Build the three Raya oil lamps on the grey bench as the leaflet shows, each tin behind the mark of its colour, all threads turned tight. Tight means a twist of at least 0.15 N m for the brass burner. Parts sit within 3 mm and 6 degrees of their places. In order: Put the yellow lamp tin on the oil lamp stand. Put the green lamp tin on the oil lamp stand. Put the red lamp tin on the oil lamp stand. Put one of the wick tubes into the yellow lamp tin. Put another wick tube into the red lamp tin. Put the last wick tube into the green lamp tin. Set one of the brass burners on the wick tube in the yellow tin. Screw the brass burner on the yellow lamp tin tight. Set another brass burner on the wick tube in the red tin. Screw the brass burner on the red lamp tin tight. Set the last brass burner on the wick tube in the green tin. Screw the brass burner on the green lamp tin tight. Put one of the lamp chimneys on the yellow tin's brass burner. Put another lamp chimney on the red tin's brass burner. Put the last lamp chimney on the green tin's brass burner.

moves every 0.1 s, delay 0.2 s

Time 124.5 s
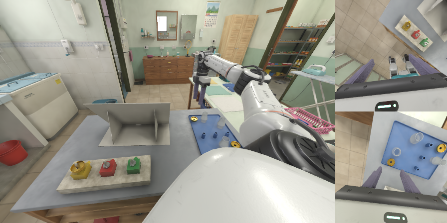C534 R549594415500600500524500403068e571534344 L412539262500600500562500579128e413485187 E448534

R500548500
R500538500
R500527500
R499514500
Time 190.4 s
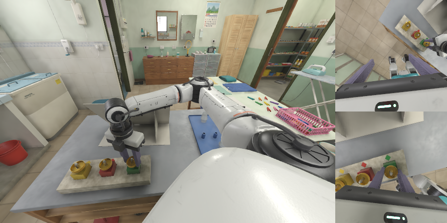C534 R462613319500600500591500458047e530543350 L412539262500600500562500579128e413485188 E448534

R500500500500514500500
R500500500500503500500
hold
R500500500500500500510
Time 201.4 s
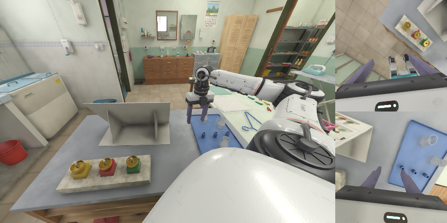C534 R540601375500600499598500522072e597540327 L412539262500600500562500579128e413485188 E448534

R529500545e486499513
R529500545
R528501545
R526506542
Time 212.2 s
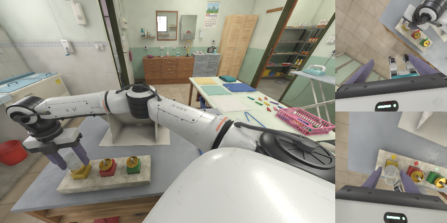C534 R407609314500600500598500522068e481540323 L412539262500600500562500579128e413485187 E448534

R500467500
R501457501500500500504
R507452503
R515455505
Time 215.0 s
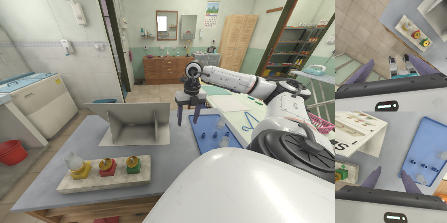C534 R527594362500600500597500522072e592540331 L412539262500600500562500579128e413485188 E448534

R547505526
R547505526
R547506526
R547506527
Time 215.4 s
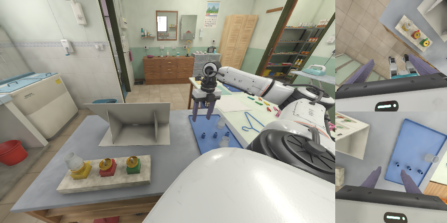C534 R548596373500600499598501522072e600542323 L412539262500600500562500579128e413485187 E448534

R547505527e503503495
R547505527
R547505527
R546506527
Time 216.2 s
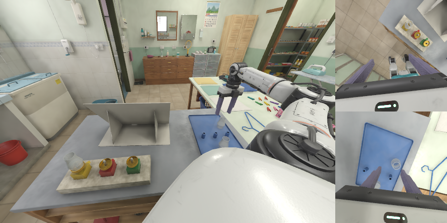C534 R588603396499600499598501522072e601541322 L412539262500600500562500579128e413485187 E448534

R499514502e500504499
R499505501
hold
hold
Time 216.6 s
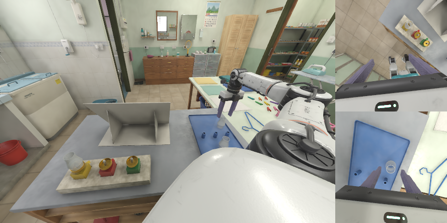C534 R592610398500600500598500522072e600541324 L412538261500600500562500579128e413484188 E448534

hold
R499507500
R499514499
R499522500
R500527500
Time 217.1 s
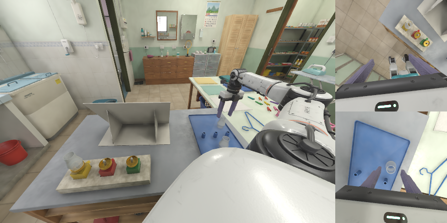C534 R592611398500600500598500522072e600541323 L412538262500600500562500579128e413484188 E448534

R500529500
R500528500
R500520500
R501512500
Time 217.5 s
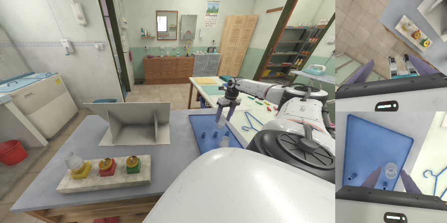C534 R591622398500600500598500522072e599542324 L412538262500600500562500579128e413484188 E448534

R500506500
hold
hold
R500499500500500500474
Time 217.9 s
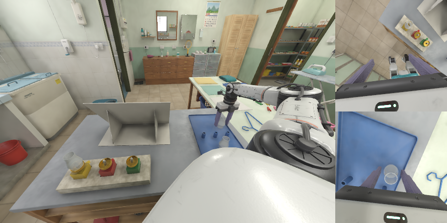C534 R592628398500600500598500522072e598542326 L412538262500600500562500579128e413484188 E448534

hold
hold
hold
hold
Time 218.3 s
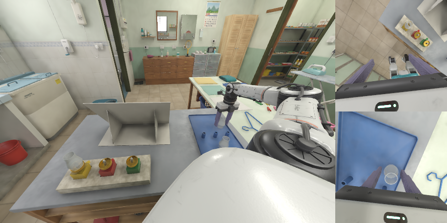C534 R591628398500600500598500522058e598542325 L412538262500600500562500579128e413484188 E448534

hold
R500500500500500500493
R500500500500500500504
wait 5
R500492500
R499483500
R493473495e507501491
R484467489e510503487
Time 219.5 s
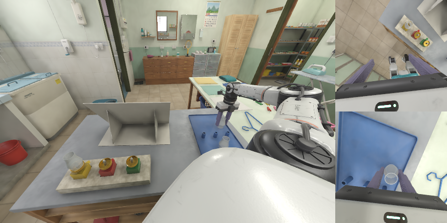C534 R591627398500600500598500522051e598542325 L412538262500600500562500579128e413484188 E448534

R471474481
R461486475
R456493471
R455494470
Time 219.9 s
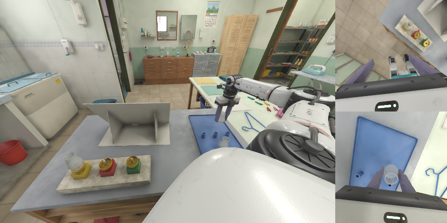C534 R584615393500600501598499522051e602543320 L412539262500600500562500579128e413485188 E448534

R455494470e503502495
R455494470e500503500
R454494471e498501503
R454495471e495499508
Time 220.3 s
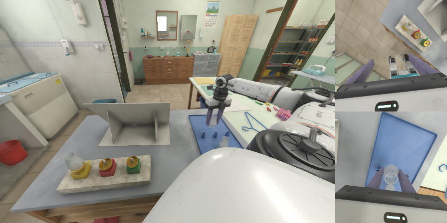C534 R565612381501600501597499522051e605542317 L412539262500600500562500579128e413485188 E448534

R454495471e492499511
R454494471e489501514
R454493472
R454494473
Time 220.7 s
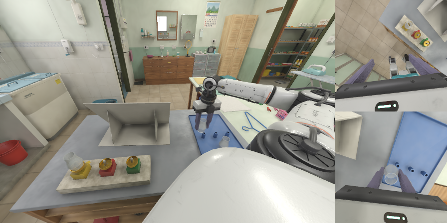C534 R545609368501600501598499522051e603542320 L412539261500600500562500579128e413485188 E448534

R454494474
R453494475
R453494475
R453494475
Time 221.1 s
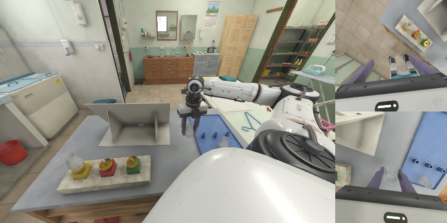C534 R525607356501600500598499522051e595541329 L412539262500600500562500579128e413485188 E448534

R452493477
R452493478
R452493478
R451493478e451493518
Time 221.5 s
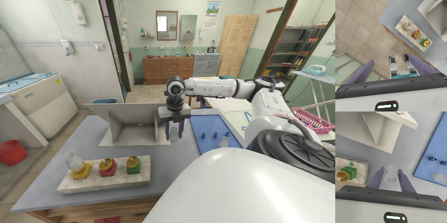C534 R504604345501600500598499522051e578539341 L412539262500600500562500579128e413485188 E448534

R451494479e449491514
R451494480
R451493480
R451493480
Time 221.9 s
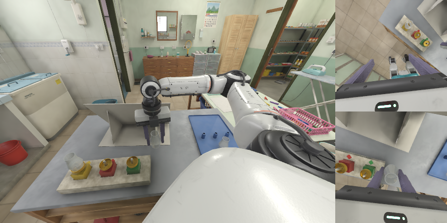C534 R483601336501600500598499522051e556536349 L412539262500600500562500579128e413485188 E448534

R451494480
R451494481
R451493481
R451494481
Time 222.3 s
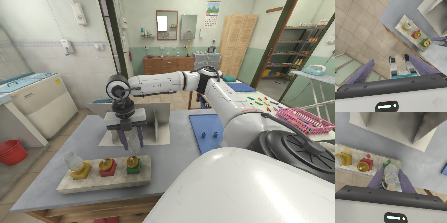C534 R461598327501600500598499522051e532534350 L412539262500600500562500579128e413485188 E448534

R454500482e456494484
R461507485e465498485
R477515492
R493520499
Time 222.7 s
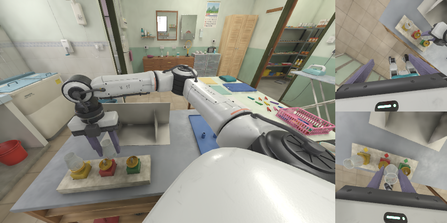C534 R440597318501600500598499522051e510532344 L412539262500600500562500579128e413485188 E448534

R500514502
hold
R500501500
hold
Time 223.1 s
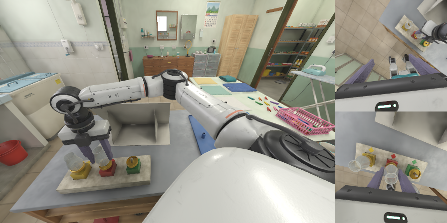C534 R434603316500600500598500522051e505534341 L412539262500600500562500579128e413485187 E448534

hold
hold
R500501501
R500503500
R500505500
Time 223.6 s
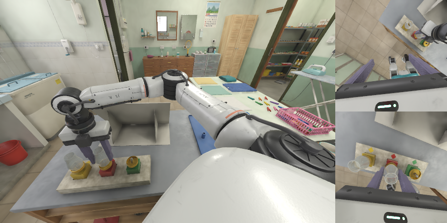C534 R434603316500600500598500522051e505535341 L412539262500600500562500579128e413485188 E448534

R500506500
R500506500
R500506500
R500506500
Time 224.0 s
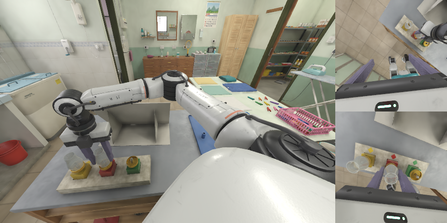C534 R434605316500600500598500522051e505536342 L412539262500600500562500579128e413485188 E448534

R500505500
R500504500
hold
hold
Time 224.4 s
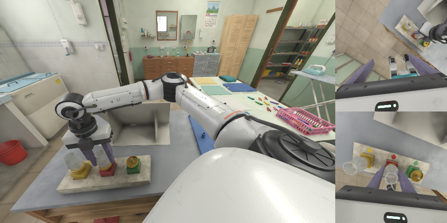C534 R434608316500600500598500522051e505537342 L412539262500600500562500579128e413485188 E448534

R500501500500500500516
hold
hold
hold
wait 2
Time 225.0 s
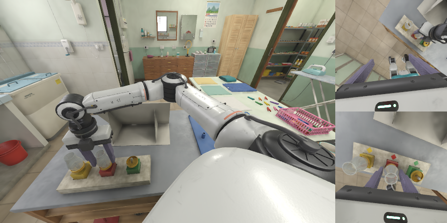C534 R434608316500600500598500522068e505537342 L412539262500600500562500579128e413485188 E448534

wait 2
R500492500
R500482500
R500469500
R501460500500500500504
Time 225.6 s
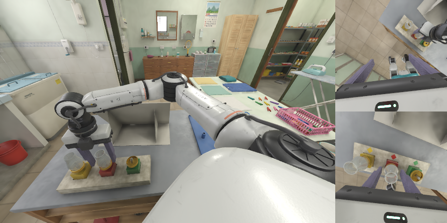C534 R434606316500600500598500522067e505536342 L412539262500600500562500579128e413485187 E448534

R505454502
R513455504
R528470507
R542489510
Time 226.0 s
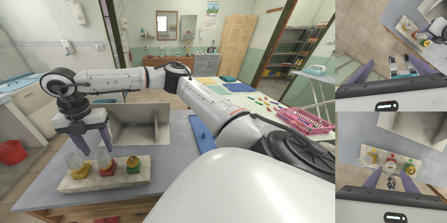C534 R436588317499600500598501522067e506529341 L412539262500600500562500579128e413485188 E448534

R550501513
R551506513
R551508513
R551508513
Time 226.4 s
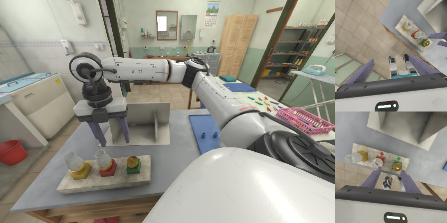C534 R454583322499600500598501522071e521527347 L412539262500600500562500579128e413485187 E448534

R551508513
R551509512
R551509512
R551508513
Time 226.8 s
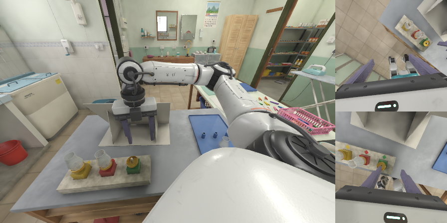C534 R476587327499600500598501522071e544531350 L412539262500600500562500579128e413485187 E448534

R551507513
R550507513
R550507513
R550508513
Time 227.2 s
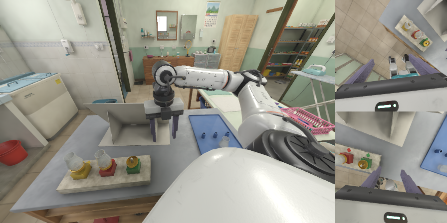C534 R498590333499600500598501522071e569536345 L412539262500600500562500579128e413485187 E448534

R551508513
R551507513e541512462
R550507513e536514461
R550507513
